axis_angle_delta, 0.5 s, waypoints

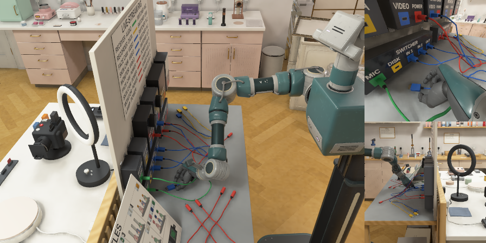R 602 -9 17, 59 11 -80, 20 -98 1, 15, tips 15 25 124, 15 68 125, 6 43 74, -10 40 66, -21 39 60. Base. Camera 576 896 972, 0 -81 -58, -100 3 -3

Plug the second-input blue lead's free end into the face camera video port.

position: 0.9 0.0 -0.2; rotation: 0.01 0.02 1.00 7.0; gripper: 1.6; thumb: 0.0 0.0 0.0; index: 0.0 0.0 0.0; middle: 0.0 0.0 0.0; little: 0.0 0.0 0.0
base: 0.0 0.0 0.0
